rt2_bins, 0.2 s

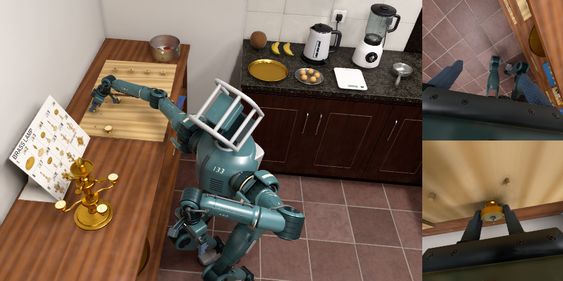R 219 -883 34, 41 -36 -84, 65 76 0, 41. L 382 229 264, 0 0 -100, 0 -100 0, 110. Base. Camera 829 814 1407, -48 -55 -68, -78 63 4

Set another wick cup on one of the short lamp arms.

0 130 130 138 128 127 131 184 128 128 128 128 128 128 0 128 128 128
